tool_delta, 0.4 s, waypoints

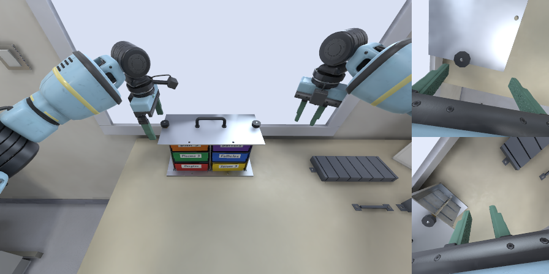R 316 322 415, 1 100 -1, 86 -1 -51, 34. L -166 347 426, 6 100 7, -1 7 -100, 110. Base. Head 0 44. Camera 594, 0 69 72, 100 0 0

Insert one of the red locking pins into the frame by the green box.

R514595502500500480500 L483533493507505461500 B500500500 E499500
